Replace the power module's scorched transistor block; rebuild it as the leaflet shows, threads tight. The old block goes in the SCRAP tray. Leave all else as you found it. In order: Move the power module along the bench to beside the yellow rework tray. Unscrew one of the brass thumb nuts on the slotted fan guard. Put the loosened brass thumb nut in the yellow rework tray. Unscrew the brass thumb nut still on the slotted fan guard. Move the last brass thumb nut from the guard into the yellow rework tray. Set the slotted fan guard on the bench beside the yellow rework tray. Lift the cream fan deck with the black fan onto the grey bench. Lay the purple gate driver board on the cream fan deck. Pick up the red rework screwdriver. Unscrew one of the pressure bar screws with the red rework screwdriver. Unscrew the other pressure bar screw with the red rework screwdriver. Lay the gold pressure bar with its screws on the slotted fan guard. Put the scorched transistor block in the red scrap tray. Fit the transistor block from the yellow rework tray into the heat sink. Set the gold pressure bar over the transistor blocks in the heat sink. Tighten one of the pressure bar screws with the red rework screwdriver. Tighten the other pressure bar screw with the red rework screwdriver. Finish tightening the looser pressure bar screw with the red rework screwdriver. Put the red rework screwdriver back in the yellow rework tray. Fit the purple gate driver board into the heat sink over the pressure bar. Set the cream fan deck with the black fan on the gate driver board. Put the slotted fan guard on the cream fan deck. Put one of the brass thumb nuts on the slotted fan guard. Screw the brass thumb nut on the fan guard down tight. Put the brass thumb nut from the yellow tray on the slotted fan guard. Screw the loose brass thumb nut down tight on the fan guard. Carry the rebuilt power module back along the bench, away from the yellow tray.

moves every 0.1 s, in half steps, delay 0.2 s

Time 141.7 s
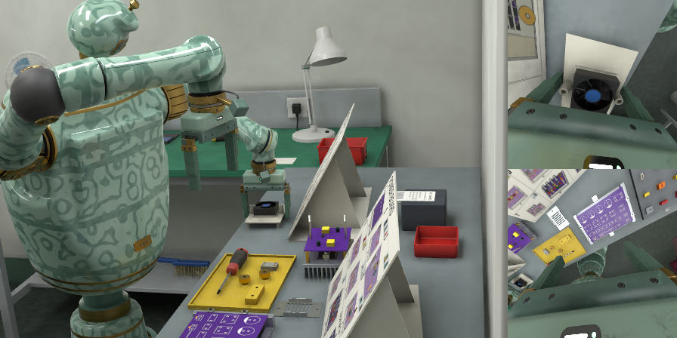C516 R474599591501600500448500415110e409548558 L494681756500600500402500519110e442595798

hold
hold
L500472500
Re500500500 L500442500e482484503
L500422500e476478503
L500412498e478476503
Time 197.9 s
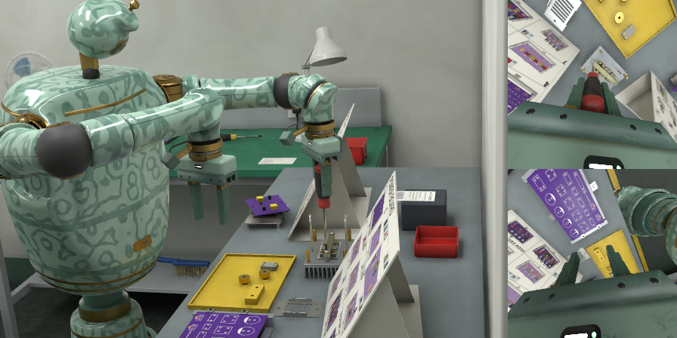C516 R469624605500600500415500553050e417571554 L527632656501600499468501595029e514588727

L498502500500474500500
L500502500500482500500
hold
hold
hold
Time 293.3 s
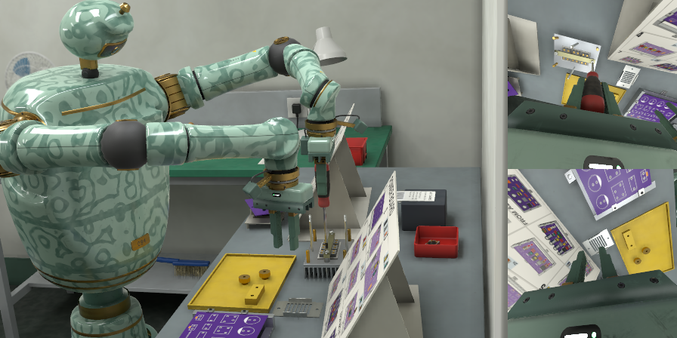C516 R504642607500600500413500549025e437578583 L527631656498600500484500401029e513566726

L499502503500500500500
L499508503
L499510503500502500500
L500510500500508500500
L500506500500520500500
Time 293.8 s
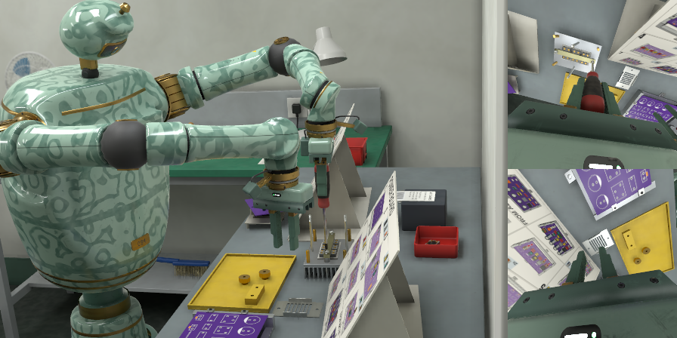C516 R504642607500600500413500549025e437578583 L527632656498600500486500401029e513566727

L498502501500528500500
L499502503500520500500
hold
hold
hold
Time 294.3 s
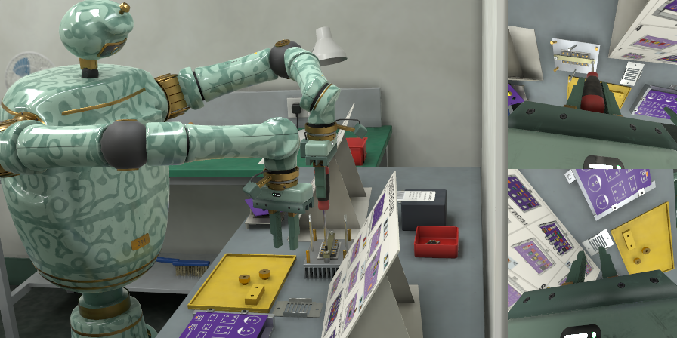C516 R504642607500600500413500549025e437578583 L527633656498600501471500404029e513568727

L500502500500538500500
L500502500500578500500
L500502500500604500500
L500502500498616501500
L501502502498622501500
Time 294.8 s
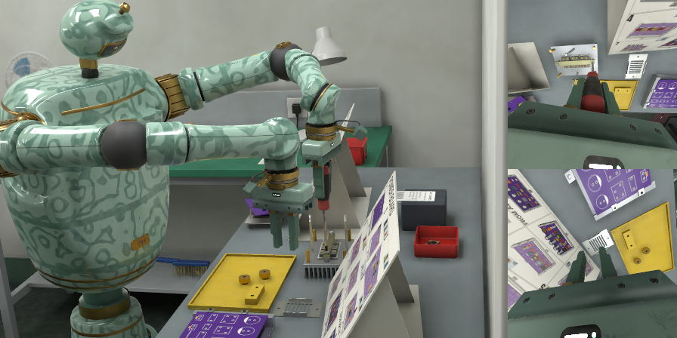C516 R504642607500600500413500549025e437578583 L527633656498600501447500415029e514570727

L498504501498624501500
L498504501498624501500
L500504500498622501500
L500504500499622503500
L500504500499624503500
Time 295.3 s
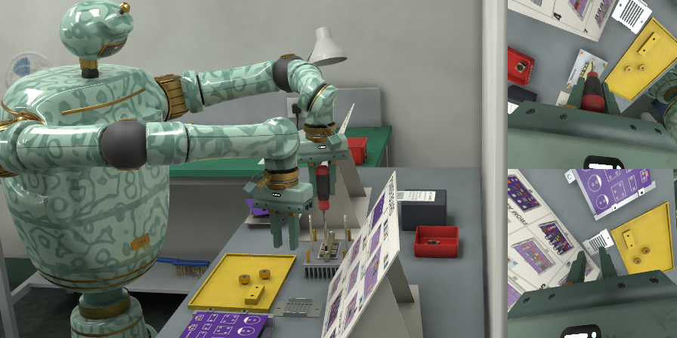C516 R504642607500600500413500549025e437578583 L527633657500600502400500506029e515577727

L498504501498624501500
L498504501498624501500
L497504499499624503500
L497504499499622503500
L497504499499622503500
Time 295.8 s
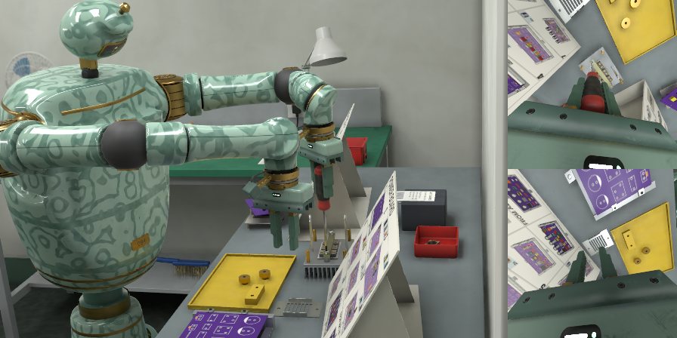C516 R504642607500600500413500549025e437578583 L527633656502600500461500592029e515585728

L498504501499624503500
L498504501499624503500
L498504501499624503500
L496504502501624502500
L496504502501622502500
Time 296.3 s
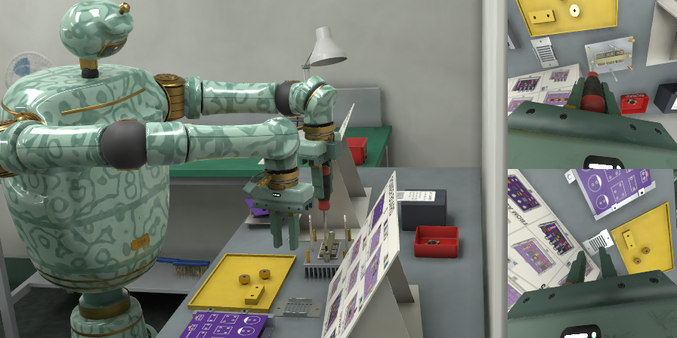C516 R504642607500600500413500549025e437578583 L527633656501600498564500577029e515593727

L498504501501618502500e494538487
L498502501501606502500
L498494501500560500500
L498486501500508500500
L498486501500450500500
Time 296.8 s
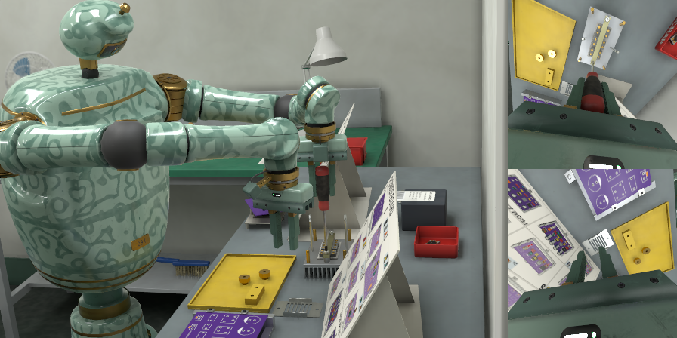C516 R504642607500600500413500549025e437578583 L527633656499600498599500483029e514602725

L500492500500406500500
L500498500501386497500
L501498502501380497500
L498498501499380498500
L498498501499378498500e503474505
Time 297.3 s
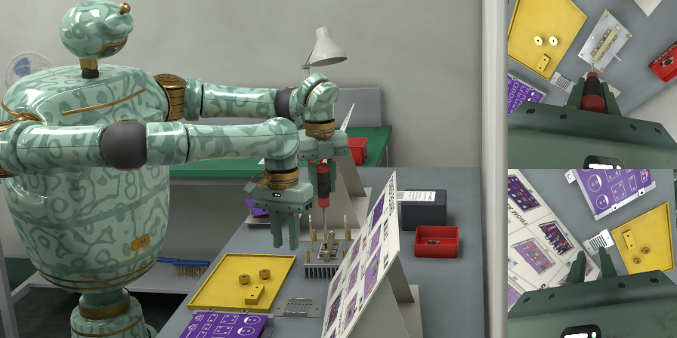C516 R505642607500600500413500549025e437578583 L527631656500600498595500531029e515596726

L499498503500380500500
L499498503502380499500
L498496501502380499500
L498498501502378499500
L498498501499378498500
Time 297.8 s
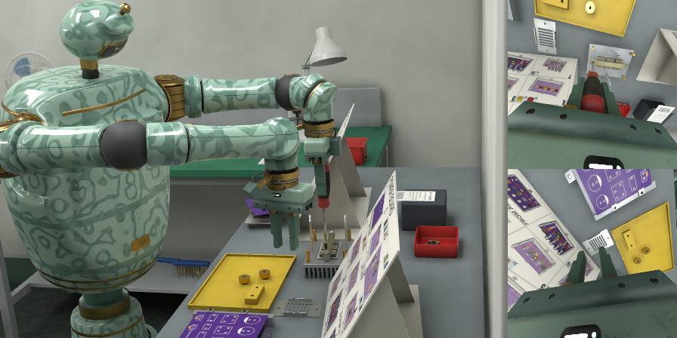C516 R505642607500600500413500549025e437578582 L527631656502600499516500599029e515588728

L498498501499378498500
L498498501502378499500
L498498501502378499500
L498496501502380499500
L498496501499380498500
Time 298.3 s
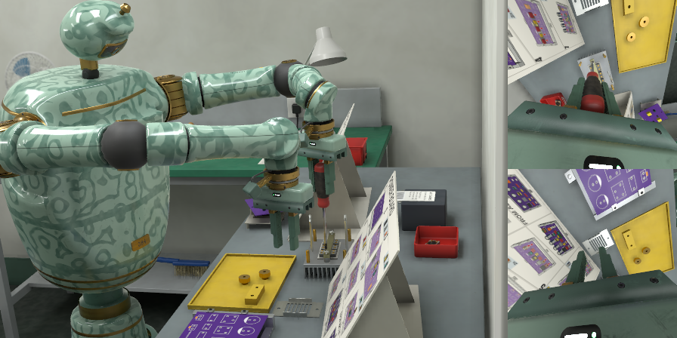C516 R504642607500600500413500549025e437578582 L527631657501600501419500559029e515579728

L498498501499378498500
L498498501500378500500
L500498500500378500500
L499498498502380499500
L497498499502386499500
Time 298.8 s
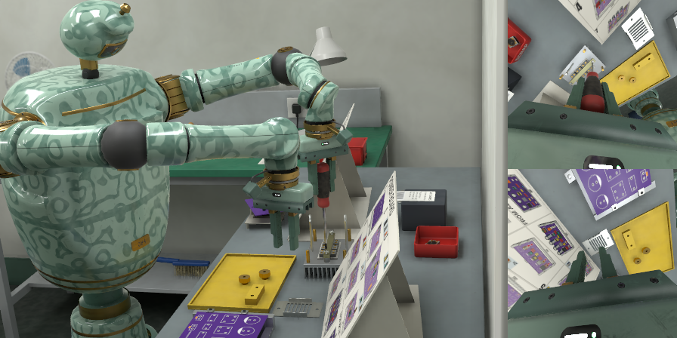C516 R504642607500600500413500549025e437578583 L527631657499600502411500455029e514571727

L498498501502398499500
L498506501499432498500
L498512501
L498512501500510500500
L500504500500530500500
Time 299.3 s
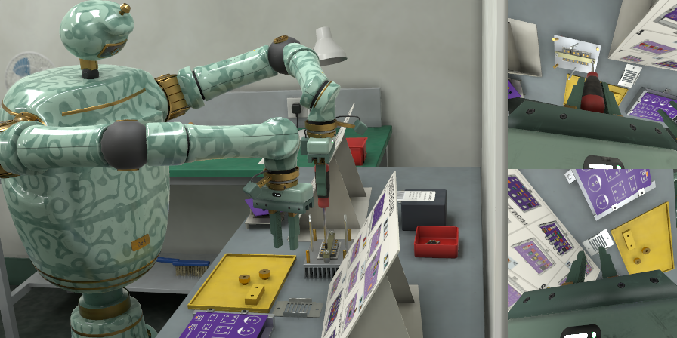C516 R504642607500600500413500549025e437578582 L527632656498600501482500402029e513565726

L500502500500524500500
hold
hold
L499502503500540500500
L499502503498580501500
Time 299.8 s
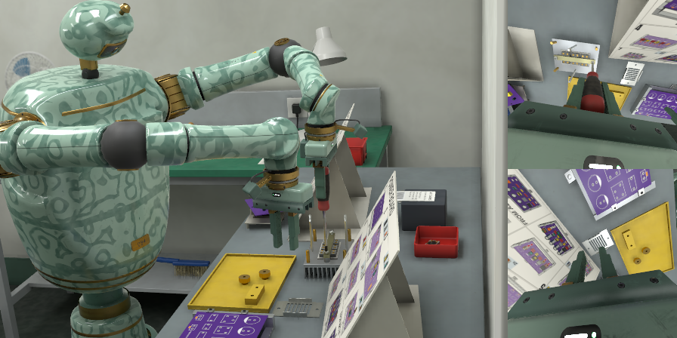C516 R504642607500600500413500549025e437578582 L526633656498600501471500404029e513567726

L501502502498606501500
L500502500498616501500
L500504500500622500500
L500504500500624500500
L500504500498624501500
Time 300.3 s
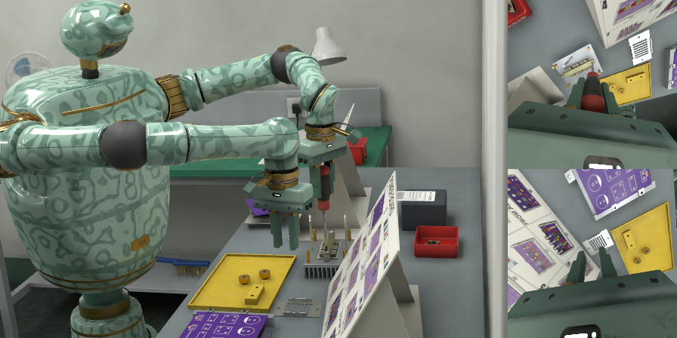C516 R504642607500600500413500549025e437578582 L527633657499600501417500444029e514572727

L500504500498622501500
L500504500498624501500
L500504500499624503500
L498504501499624503500
L498504501498624501500
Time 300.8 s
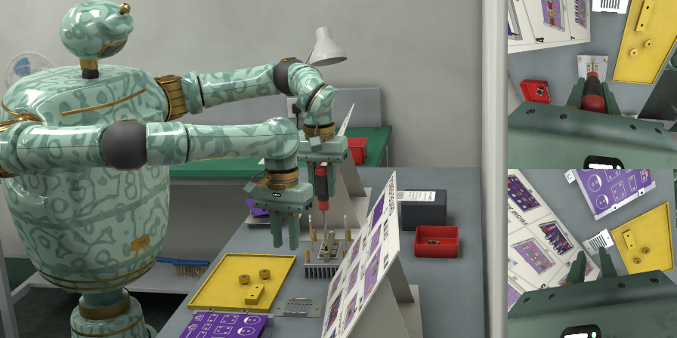C516 R504642607500600500413500549025e437578582 L527633657501600502412500548029e515579727

L498504501498624501500
L498504501499624503500
L497504499499624503500
L497504499499624503500
L497504499499624503500
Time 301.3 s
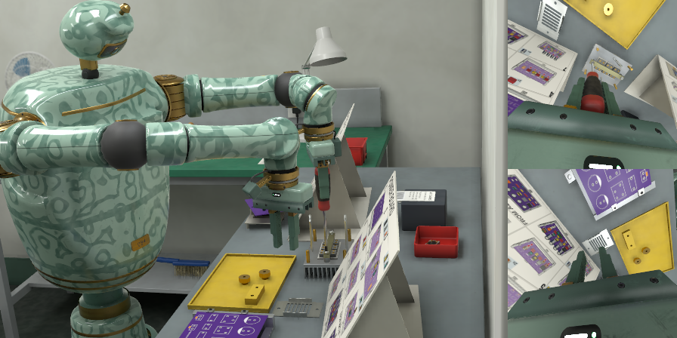C516 R504642607500600500413500549025e437578582 L527633656502600499503500600029e515588728

L498504501499624503500
L496504502499624503500
L496504502499622503500
L498504501501618502500
L498502501501606502500
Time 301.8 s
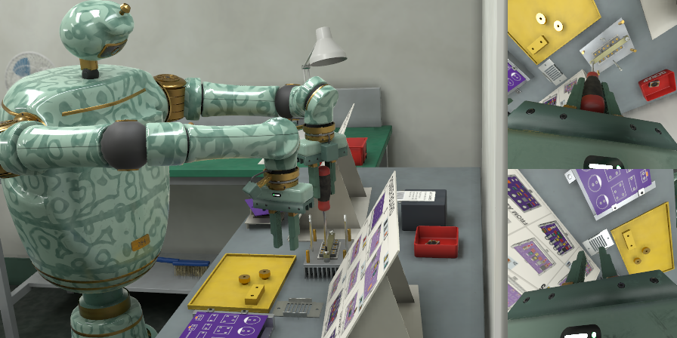C516 R504642607500600500413500549025e437578582 L527633656501600498591500542029e515596727

L498494501500562500500
L499486503500508500500
L498486501500450500500
L500492500500408500500
L500498500499384498500
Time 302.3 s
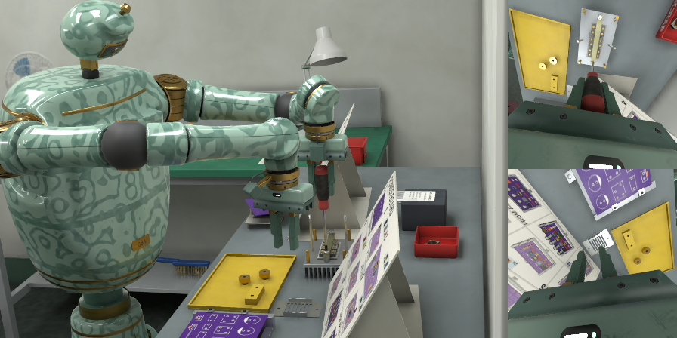C516 R505642607500600500413500549025e437578582 L526632656499600498597500477029e514599726

L501498502501380497500
L498498501502378499500
L498498501500378500500
L498498501499380498500
L499498503501378497500
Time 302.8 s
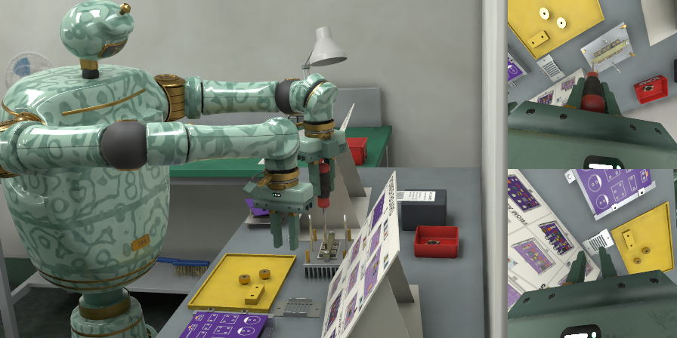C516 R504642607500600500413500549025e437578582 L527631656501600499573500568029e515591728

L499496503502378499500
L500496500500378500500
L500498500500380500500
L498498501502380499500
L498498501502378499500
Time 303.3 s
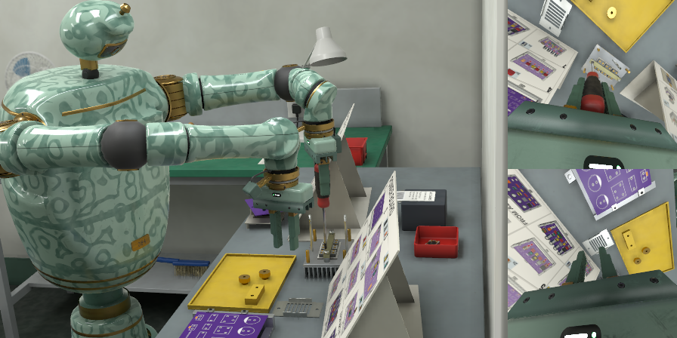C516 R504642607500600500413500549025e437578582 L527631656502600500472501596029e515582728

L498498501501378497500
L498498501501378497500
L498496501502378499500
L498496501500378500500
L498498501500378500500
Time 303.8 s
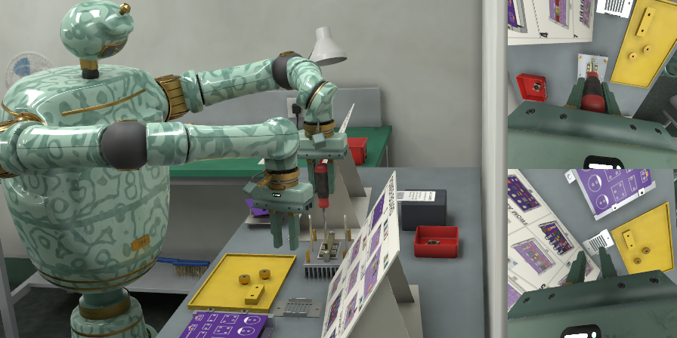C516 R504642607500600500413500549025e437578582 L527632657501600502402501519029e515574727

L498498501502380499500
L498498501502382499500
L497498499501384497500
L498500501499396498500
L498506501500434500500
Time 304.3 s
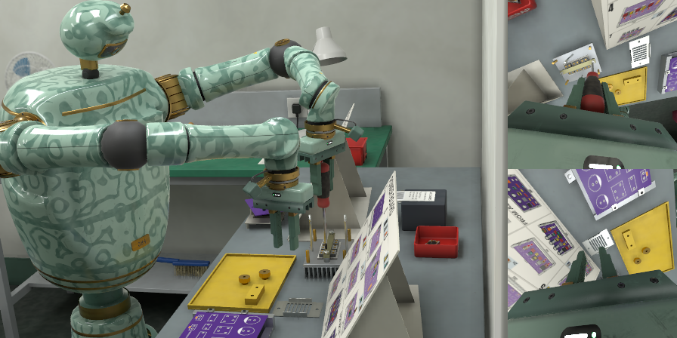C516 R504642607500600500413500549025e437578583 L527631657498600502438500421029e513566726

L498512501500474500500
L498512501500510500500
L498506501500530500500
L498502501500524500500
hold
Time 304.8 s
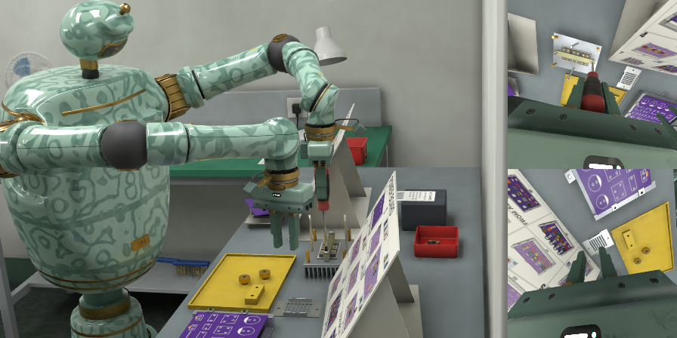C516 R504642607500600500413500549025e437578582 L526633657498600500481500402029e513564726

hold
L500502500500540500500
L500502500501580502500
L501504502499606503500
L501504502498616501500
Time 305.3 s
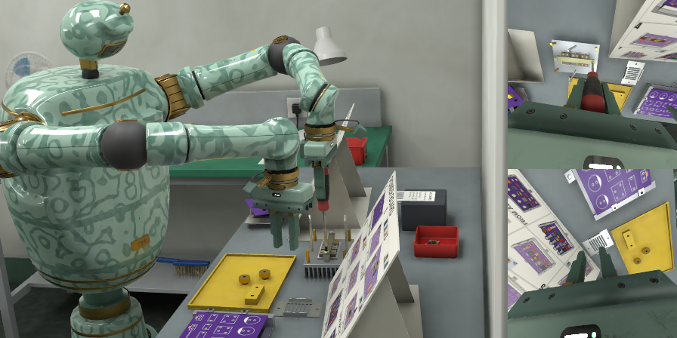C516 R504642607500600500413500549025e437578582 L526633657499600501462500408029e513565726

L499504503498622501500
L500504500498624501500
L500504500499624503500
L500504500499624503500
L498504501498624501500
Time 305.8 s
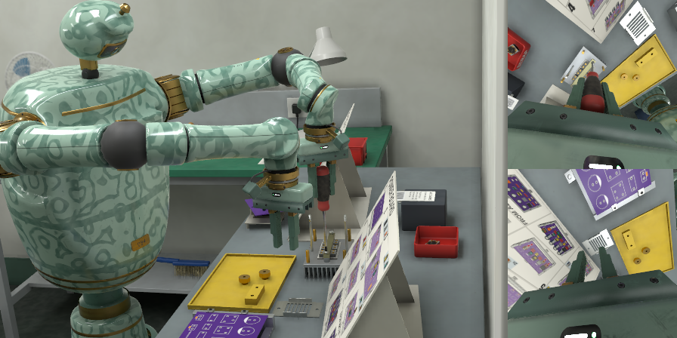C516 R504642607500600500413500549025e437578582 L527633657500600502401500484029e514573727

L498504501496624502500
L498504501499624503500
L499504498499624503500
L497504499499624503500
L498504501499624503500
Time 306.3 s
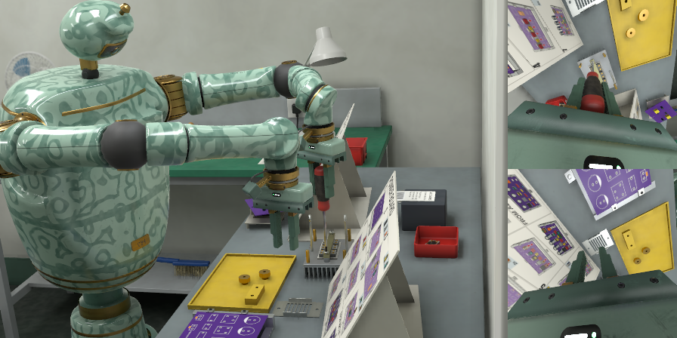C516 R504642607500600500413500549025e437578582 L527633657502600501441500581029e515581728

L498504501499624503500
L498504501499624503500
L498504501499624503500
L498504501499624503500
L498504501499624503500
